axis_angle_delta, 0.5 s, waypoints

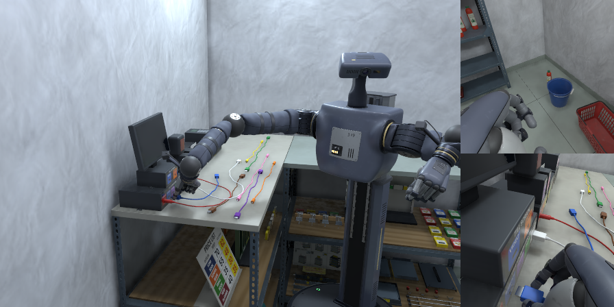R 615 -409 39, 20 -44 -87, -89 -45 3, 7, tips 17 30 125, 16 59 125, 7 45 63, -10 43 56, -22 42 51. L 400 360 193, 17 -47 -86, -94 -34 0, 15, tips 17 -26 106, 17 -68 108, 7 -44 74, -10 -40 66, -21 -39 60. Base. Camera 1486 763 636, -67 -68 -29, -71 70 0

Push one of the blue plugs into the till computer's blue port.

right position: 0.0 0.1 0.0; rotation: -0.48 0.49 0.73 0.6; gripper: 0.0; thumb: 0.1 0.6 -0.2; index: 0.1 -0.6 -0.2; middle: 0.0 0.0 0.1; ring: 0.0 -0.1 0.1; little: 0.1 -0.1 0.1
left position: 0.0 0.0 0.0; rotation: 0.78 -0.32 0.54 0.6; thumb: 0.0 0.0 0.0; index: 0.0 0.0 0.0; middle: 0.0 0.0 0.0; ring: 0.0 0.0 0.0; little: 0.0 0.0 0.0
base: 0.0 0.0 0.1
